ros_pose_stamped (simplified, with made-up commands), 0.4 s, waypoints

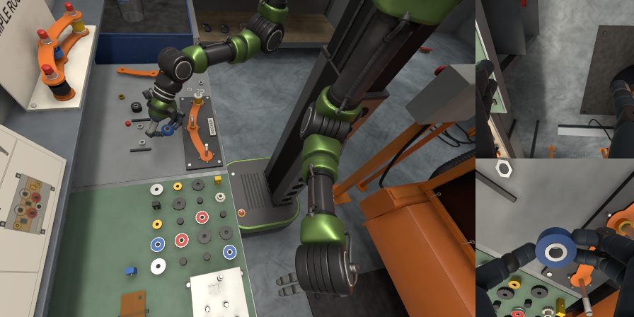R 481 19 80, 1 0 -100, -75 -66 -1, 33, tips 0 -26 129, 12 24 130, -12 24 130. L 161 541 96, 3 8 -100, -100 7 -2, 126, tips 0 75 145, 12 -74 147, -12 -74 147. Base. Camera 417 519 702, -21 -49 -84, -97 20 12
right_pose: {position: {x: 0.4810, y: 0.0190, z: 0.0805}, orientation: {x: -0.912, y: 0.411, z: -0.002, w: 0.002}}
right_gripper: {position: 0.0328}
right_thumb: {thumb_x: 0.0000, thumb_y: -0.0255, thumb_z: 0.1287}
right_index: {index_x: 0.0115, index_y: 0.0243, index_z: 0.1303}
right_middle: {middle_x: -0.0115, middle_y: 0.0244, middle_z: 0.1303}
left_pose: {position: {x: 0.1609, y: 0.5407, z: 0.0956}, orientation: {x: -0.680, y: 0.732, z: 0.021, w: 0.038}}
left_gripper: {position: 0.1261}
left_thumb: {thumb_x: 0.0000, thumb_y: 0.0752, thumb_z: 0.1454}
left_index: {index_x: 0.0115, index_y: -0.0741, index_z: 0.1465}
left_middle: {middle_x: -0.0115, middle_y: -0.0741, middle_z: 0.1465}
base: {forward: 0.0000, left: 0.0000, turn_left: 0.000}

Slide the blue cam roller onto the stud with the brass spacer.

right_pose: {position: {x: 0.3956, y: -0.0399, z: 0.0918}, orientation: {x: -0.912, y: 0.410, z: 0.000, w: 0.001}}
right_gripper: {position: 0.0180}
right_thumb: {thumb_x: 0.0000, thumb_y: -0.0209, thumb_z: 0.1266}
right_index: {index_x: 0.0115, index_y: 0.0195, index_z: 0.1286}
right_middle: {middle_x: -0.0115, middle_y: 0.0195, middle_z: 0.1287}
left_pose: {position: {x: 0.1607, y: 0.5403, z: 0.0959}, orientation: {x: -0.680, y: 0.732, z: 0.021, w: 0.039}}
